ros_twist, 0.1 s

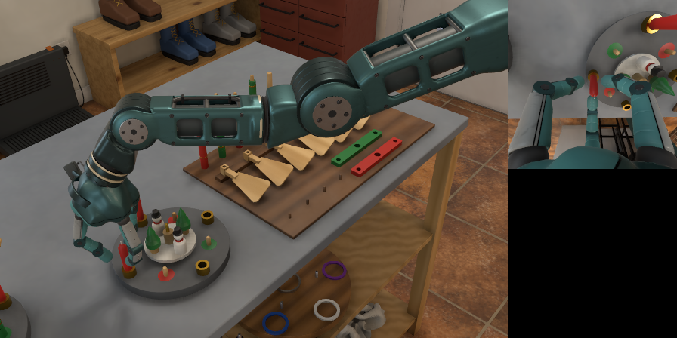R 352 589 78, 0 -2 -100, -26 -96 2, 32, tips 0 -23 152, 22 13 152, -21 12 152. Base. Camera -298 685 690, 70 -38 -60, -51 -86 -5

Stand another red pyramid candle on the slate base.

twist: {linear: {x: -0.001, y: 0.000, z: 0.038}, angular: {x: 0.00, y: 0.00, z: 0.00}}
gripper: {position: 0.033}
thumb: {thumb_x: 0.000, thumb_y: 0.000, thumb_z: 0.000}
index: {index_x: 0.000, index_y: 0.000, index_z: 0.000}
middle: {middle_x: 0.000, middle_y: 0.000, middle_z: 0.000}
cmd_vel: {linear: {x: 0.000, y: 0.000}, angular: {z: 0.00}}
